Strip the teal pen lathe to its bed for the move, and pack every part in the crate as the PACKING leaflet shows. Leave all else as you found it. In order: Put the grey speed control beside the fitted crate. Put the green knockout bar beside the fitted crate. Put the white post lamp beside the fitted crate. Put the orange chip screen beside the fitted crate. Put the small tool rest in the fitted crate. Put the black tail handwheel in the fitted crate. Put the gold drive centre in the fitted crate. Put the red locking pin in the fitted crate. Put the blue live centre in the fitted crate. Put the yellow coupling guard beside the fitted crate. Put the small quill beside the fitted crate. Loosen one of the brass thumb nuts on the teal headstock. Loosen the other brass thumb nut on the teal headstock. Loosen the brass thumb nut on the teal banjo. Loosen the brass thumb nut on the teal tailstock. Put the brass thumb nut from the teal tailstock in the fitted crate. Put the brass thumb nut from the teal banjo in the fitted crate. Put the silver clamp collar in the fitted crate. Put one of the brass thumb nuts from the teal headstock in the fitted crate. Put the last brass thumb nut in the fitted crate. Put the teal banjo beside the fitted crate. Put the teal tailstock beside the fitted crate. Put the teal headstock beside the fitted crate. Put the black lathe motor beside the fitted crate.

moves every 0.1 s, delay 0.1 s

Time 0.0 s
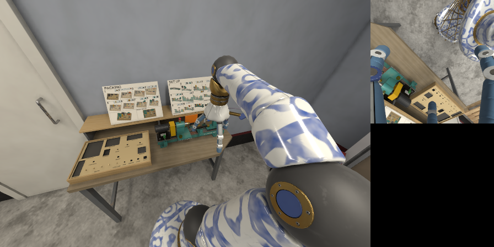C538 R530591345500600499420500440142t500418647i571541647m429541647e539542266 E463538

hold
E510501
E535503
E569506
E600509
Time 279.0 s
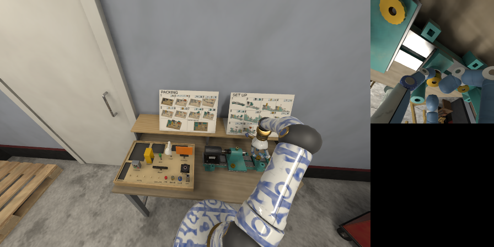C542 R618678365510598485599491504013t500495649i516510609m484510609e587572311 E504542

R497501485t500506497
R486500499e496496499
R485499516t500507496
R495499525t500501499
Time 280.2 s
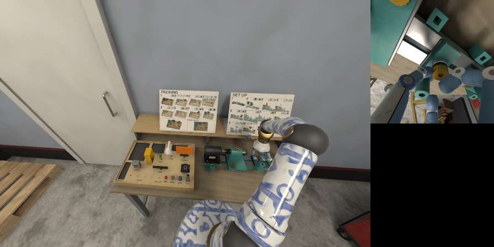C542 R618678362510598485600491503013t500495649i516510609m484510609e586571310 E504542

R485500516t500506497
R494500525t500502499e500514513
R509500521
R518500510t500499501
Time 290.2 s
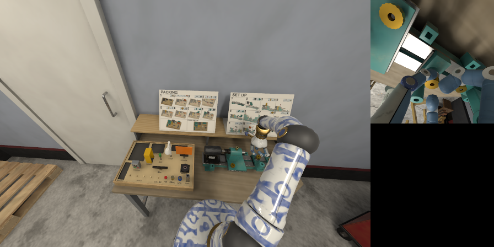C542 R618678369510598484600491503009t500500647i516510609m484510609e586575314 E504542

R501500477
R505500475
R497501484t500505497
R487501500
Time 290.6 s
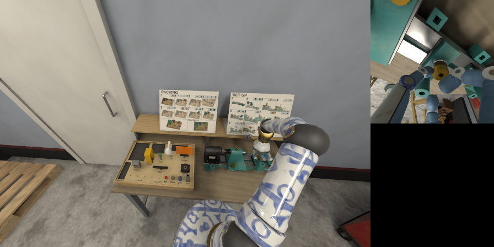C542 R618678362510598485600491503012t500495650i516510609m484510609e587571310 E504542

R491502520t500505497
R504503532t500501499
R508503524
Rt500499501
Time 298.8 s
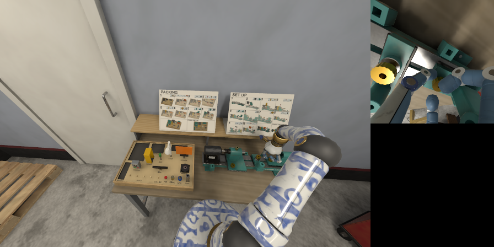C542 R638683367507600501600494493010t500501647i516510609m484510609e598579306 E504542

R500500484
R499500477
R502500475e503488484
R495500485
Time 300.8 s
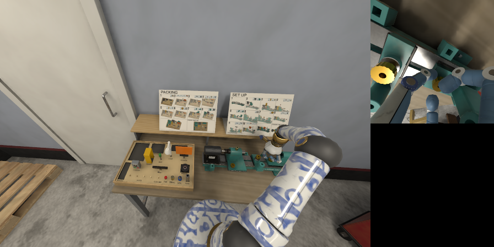C542 R638683367507600501600494493010t500501646i516510609m484510609e598580306 E504542

R501500484
R499500477
R502500475t500503498
R495500485
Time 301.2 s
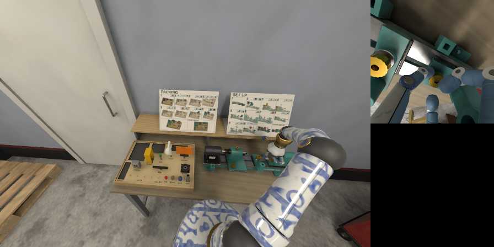C542 R640683362506600502600494493014t500493650i516510609m484510609e599577302 E504542

R486500500
R487499517t500506497
R497500525t500501500
R511500520
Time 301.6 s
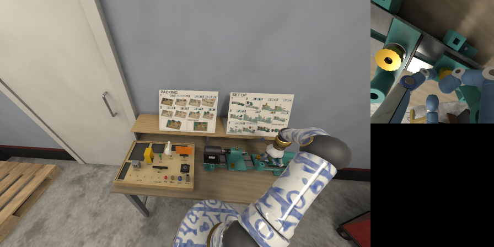C542 R636683363507600502600493493009t500500646i516510609m484510609e597575304 E504542

R519500508
R512500493e508503493
R501500483
R498500477
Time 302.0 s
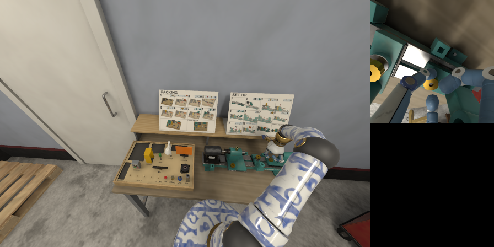C542 R641683367506600502600494493010t500499647i516510609m484510609e599581305 E504542

R502500475
R495500485
R486500500t500507496
R486500517t500506497
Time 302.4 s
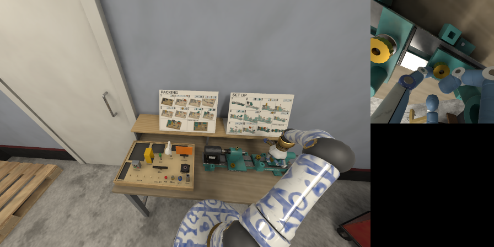C542 R639683360507600502600494493011t500497648i516510609m484510609e599576301 E504542

R497500526t500501500
R511500521
R519500508
R512499493
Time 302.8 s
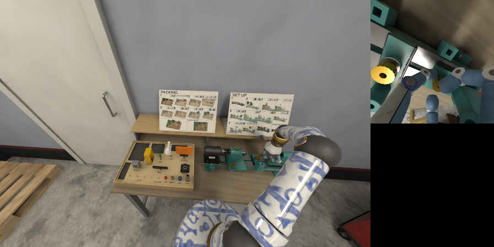C542 R639683368506600502600494493010t500501647i516510609m484510609e599581306 E504542

R500499484
R498500477
R502500475t500503498
R496500485e500490490
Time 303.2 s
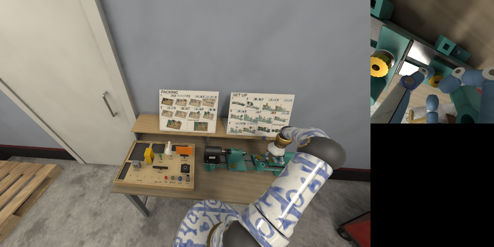C542 R640683363507600502600494493013t500495650i516510609m484510609e599578303 E504542

R486501500t500508496
R487500516t500507496
R496500526t500501499
R511500521t500499501
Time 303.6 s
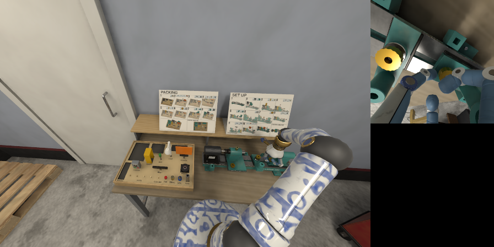C542 R636683363507600502600493493010t500501646i516510609m484510609e598576303 E504542

R519500508
R512499493t500499501
R500499483
R498500477
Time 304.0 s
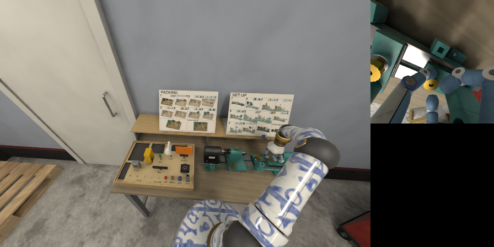C542 R641683367506600502600494493010t500499647i516510609m484510609e599581306 E504542

R502500475
R496500485t500507497
R486501500t500508496
R486500517t500507496
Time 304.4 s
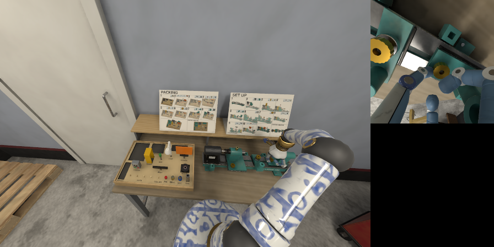C542 R638683360507600502600494493010t500499648i516510609m484510609e597575302 E504542

R497500526t500501499e500515513
R512500520t500499501
R519500507t500498501
R511499493
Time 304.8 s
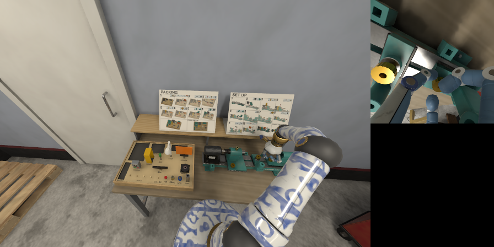C542 R639683368506600501600494493010t500501646i516510609m484510609e599581306 E504542

R500499484
R499500477
R502500475
R495500485
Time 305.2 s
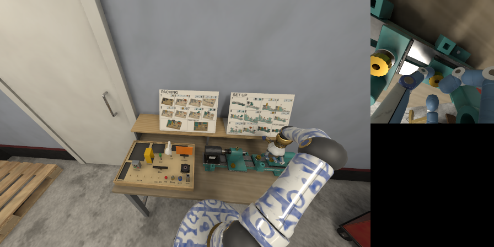C542 R640683363507600502600494493013t500494649i516510609m484510609e599578303 E504542

R486501500
R487500517t500506497
R495500525t500501499
R500500519
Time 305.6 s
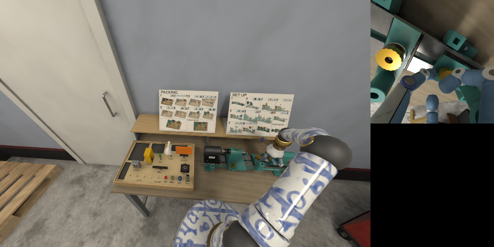C542 R636683363507600502600493493009t500500646i516510609m484510609e597575303 E504542

Rt500499501
hold
hold
R511500501
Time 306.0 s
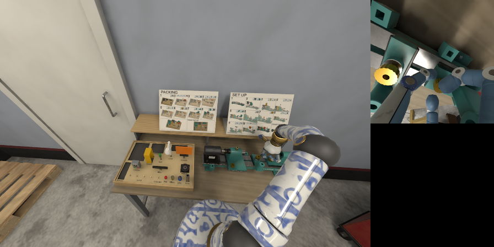C542 R636683368507600502600493493009t500500647i516510609m484510609e597578306 E504542

R520499501
R513500493
R500500484
R498500477e502486485
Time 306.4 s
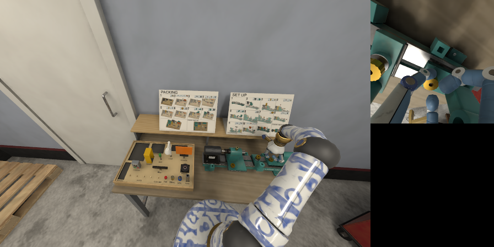C542 R640683366506600502600494493010t500499648i516510609m484510609e598579304 E504542

R502500475e503488484
R496500486t500507497e499490491
R485501501t500508496
R486500517t500507496
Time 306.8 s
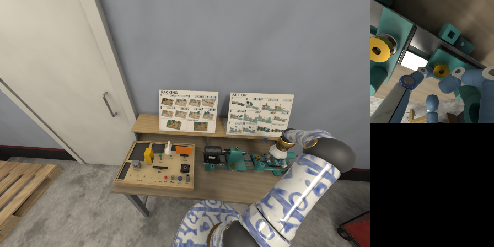C542 R639683360507600502600494493011t500497649i516510609m484510609e599576301 E504542

R497500526t500501499
R511500520t500499501
R519500508t500498501
R512499493
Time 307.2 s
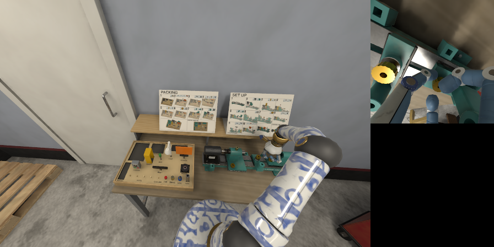C542 R639683368506600501600494493010t500501646i516510609m484510609e599581306 E504542

R500499484t500499500
R499500477
R502500475
R495500485
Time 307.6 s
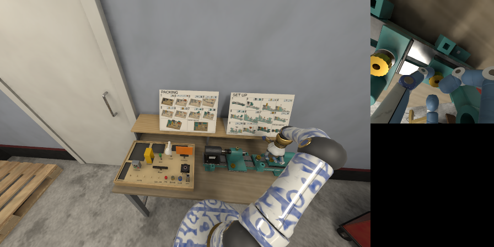C542 R640683363507600502600494493013t500494649i516510609m484510609e599578303 E504542

R485500500
R487500517t500506497
R497500525t500502499
R511500520e506519509
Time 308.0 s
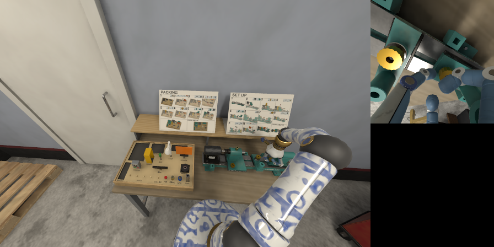C542 R636683363507600502600493493009t500500646i516510609m484510609e597575303 E504542

R518500508t500499501
R512500493
R501500484
R499500477
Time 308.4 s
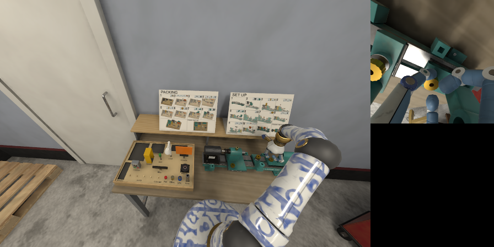C542 R640682367506600502600494493010t500499647i516510609m484510609e599579304 E504542

R502500475
R495500485t500506497
R486500500t500508496
R487500517t500506497
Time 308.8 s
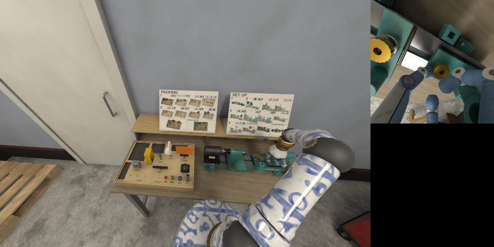C542 R638683360507600502600494493010t500498648i516510609m484510609e597575302 E504542

R497500526t500501499
R511500520t500499500
R518500507
R511500493t500499501
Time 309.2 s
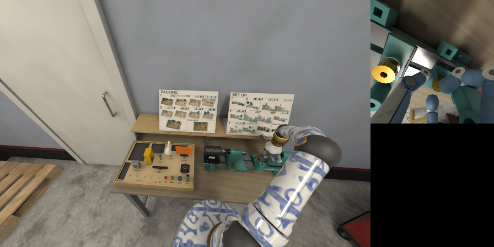C542 R639682368507600501600494493010t500501646i516510609m484510609e598581306 E504542

R501500484
R499500477
R502500475
R495500486t500507497e500490490
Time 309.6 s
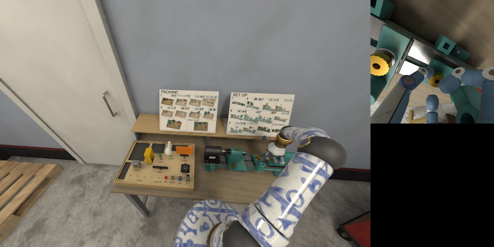C542 R640682363507600502600494493013t500494650i516510609m484510609e599577303 E504542

R486501501t500508496
R487500516t500507496
R497499525t500501499
R511500520t500499501
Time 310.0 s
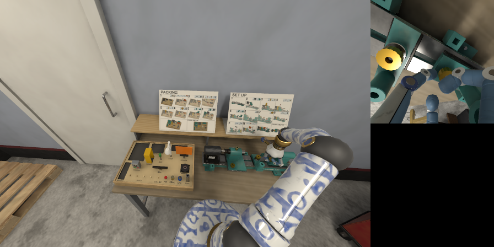C542 R636683363507600502600493493010t500502646i516510609m484510609e598576303 E504542

R519500508t500498501
R511500493
R500499484
R499500477
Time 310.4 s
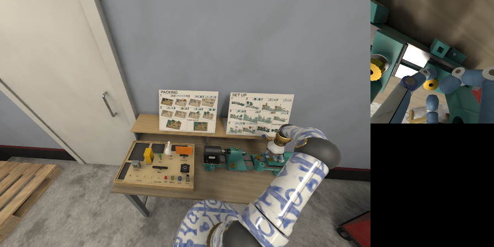C542 R640683367506600502600494493010t500499647i516510609m484510609e599579304 E504542

R502500475
R495500485
R486501500
R487500517t500506497
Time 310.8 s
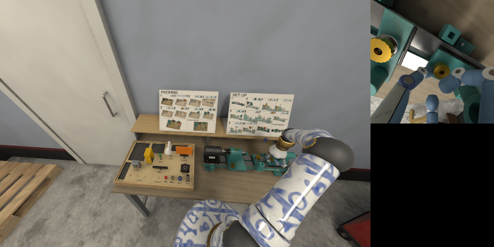C542 R638683360507600502600494493010t500498647i516510609m484510609e597575302 E504542

R497500525t500501499
R511500520
R519500508t500499501
R512499493e507503493
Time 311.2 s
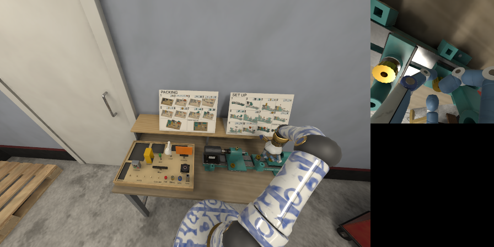C542 R639683368507600502600494493010t500501646i516510609m484510609e598581306 E504542

R501499484
R498500477
R502500474
R495500485t500507497
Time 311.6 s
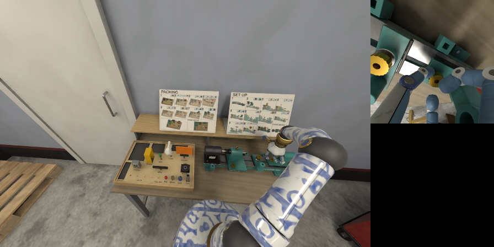C542 R640682363506600502600494493013t500494649i516510609m484510609e599577302 E504542

R486500501t500508496
R486500517t500506496
R497500525t500501499
R511500520t500499501
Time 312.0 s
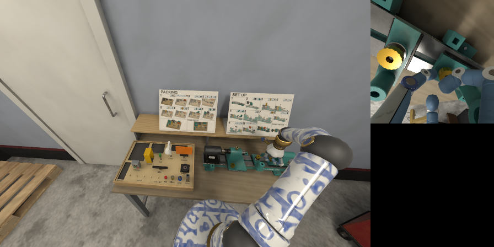C542 R636682363507600502600493493010t500502646i516510609m484510609e597575303 E504542

R519500508t500498501
R512500493
R500500484
R498500477
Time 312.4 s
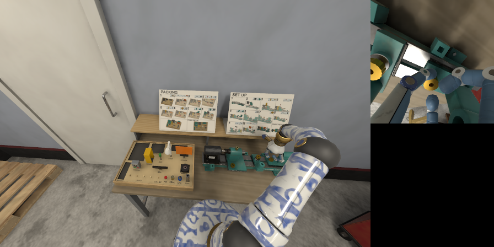C542 R641682367506600502600494493010t500499647i516510609m484510609e598580305 E504542

R502500475e503487484
R496500485t500505498e500490490
R486500500t500506497
R486499517t500507497
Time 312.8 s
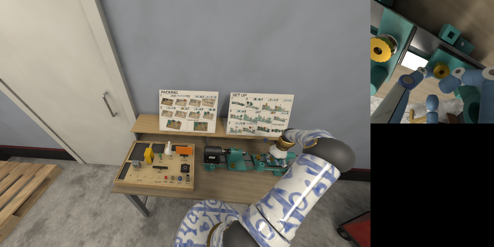C542 R639683360507600502600494493012t500496648i516510609m484510609e599575301 E504542

R496499526t500502499
R511501520
R519500508t500498501
R512499493
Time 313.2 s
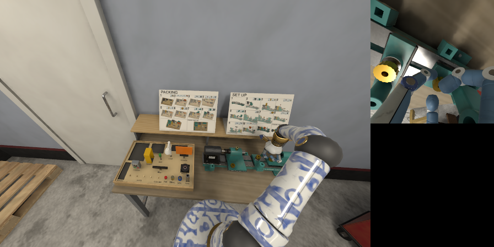C542 R639682368506600501600494493010t500501646i516510609m484510609e598581306 E504542

R501500484
R499500477
R502500475t500504498
R495500485t500506497
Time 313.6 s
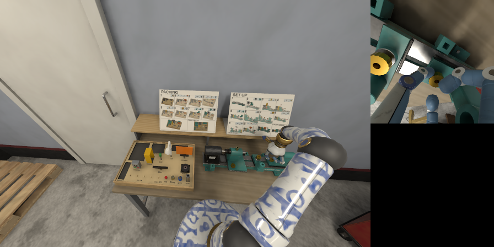C542 R640682363507600502600494493013t500494649i516510609m484510609e599577303 E504542

R486501501t500508496
R493502520t500506497e499509510
R508504530t500501500
R511504523
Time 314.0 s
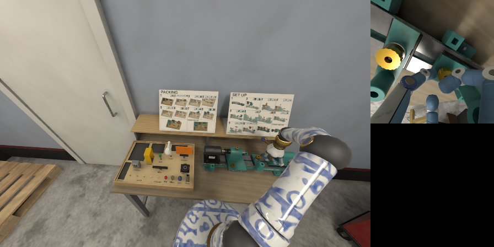C542 R637682363507600502600493493010t500501646i516510609m484510609e598576303 E504542

Rt500499501
hold
hold
R504497498
